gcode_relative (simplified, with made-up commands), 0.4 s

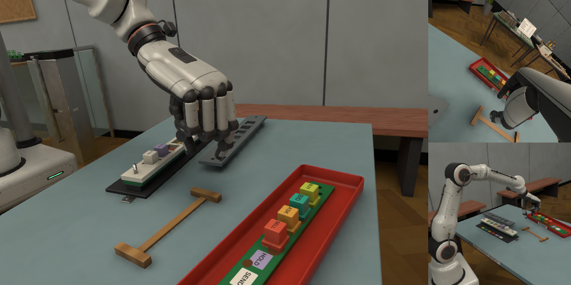R 717 146 968, -1 -1 -100, 100 8 -1, 22, tips 21 36 177, 22 97 178, 9 61 105, -14 57 94, -30 55 85. Base. Camera 1041 -253 1182, -56 74 -37, 82 57 -9

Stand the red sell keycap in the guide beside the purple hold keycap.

G91 G1 X87.4 Y-31.5 Z-1.5 A0.1 B-0.1 C-3.9 S22.1
